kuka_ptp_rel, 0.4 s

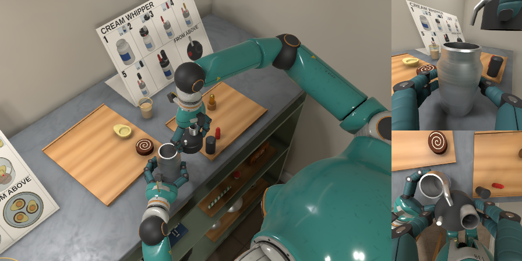R joints 121 30 -69 86 -77 98 -10, 439 63 162, 1 0 -100, 7 -100 0, 65, tips 0 -45 146, 12 38 146, -12 37 146. L joints 17 34 -1 130 -114 44 -114, 476 127 55, 65 -73 -19, -75 -67 0, 66, tips 0 45 146, 12 -38 147, -12 -38 147. Torso joints 433. Base. Camera -25 463 963, 47 -42 -78, -67 -74 -1

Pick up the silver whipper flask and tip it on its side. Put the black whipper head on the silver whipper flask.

R: PTP_REL {A1 1.43, A2 -3.29, A3 -0.53, A4 -2.18, A5 0.35, A6 -0.76, A7 8.92}
R: GRIP(50.0)
L: GRIP(51.2)
